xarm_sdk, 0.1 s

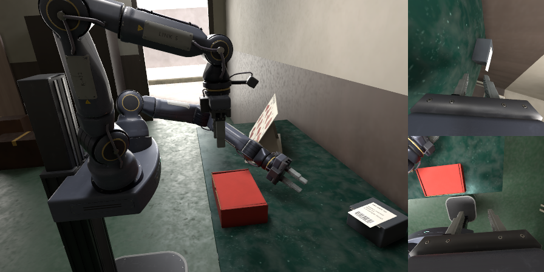R 382 -270 365, 0 0 -100, 0 -100 0, 55. L 693 -127 92, 62 -69 -38, 25 -28 93, 35. Base. Camera 301 -892 622, 6 93 -37, 99 -9 -6
right.set_servo_cartesian([382.3, -270.1, 364.7, 180.0, 0.2, -0.1])
right.set_gripper_position(426)
left.set_servo_cartesian([693.1, -127.5, 91.8, 112.0, 0.1, 42.1])
left.set_gripper_position(269)
base.move(0.0, 0.0, 0.0)

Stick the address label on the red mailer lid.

right.set_servo_cartesian([382.5, -267.9, 365.2, 179.9, 0.2, -0.1])
left.set_servo_cartesian([693.2, -125.8, 92.0, 112.1, 0.0, 42.1])
base.move(-0.4, -10.6, 0.6)
